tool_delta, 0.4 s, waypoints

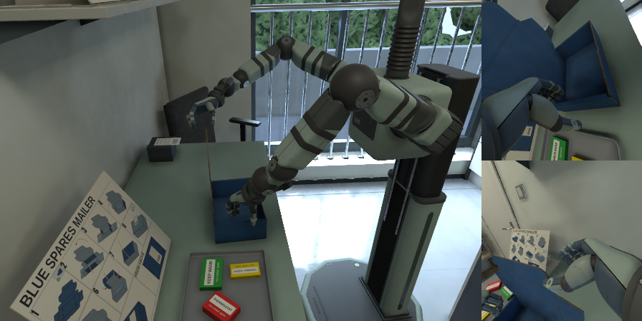R -135 390 978, 10 50 -86, -98 -9 -17, 50, tips 13 8 105, 17 71 106, 3 71 105, -10 71 102. L -1 589 728, 1 100 0, 66 -1 -75, 58, tips 12 -4 105, 18 -75 106, 3 -75 105, -11 -73 103. Base. Camera 693, -1 48 88, 100 2 0

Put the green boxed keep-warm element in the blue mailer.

R500500501500500500501t500500500i500500500m500500500r500500500 L438556502499500458513t500507500i500494500m500494500r500492500 B500500500
